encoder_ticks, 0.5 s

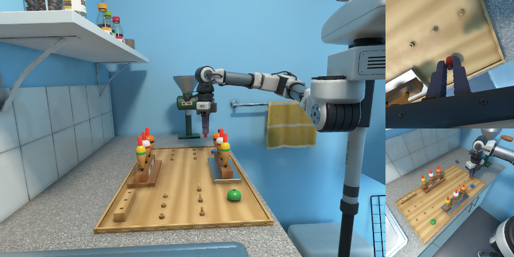R joints 82 101 -78 110 -76 97 -146, 651 -191 102, 1 -1 -100, -6 -100 1, 11. Torso joints 625. Base. Camera 494 776 299, 21 -96 -19, -98 -21 -3
2976,3200,1159,3303,1185,3148,390,11,625,0,0,2048

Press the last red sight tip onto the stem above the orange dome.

2942,3255,1285,3408,1312,3193,428,0,625,0,0,2048
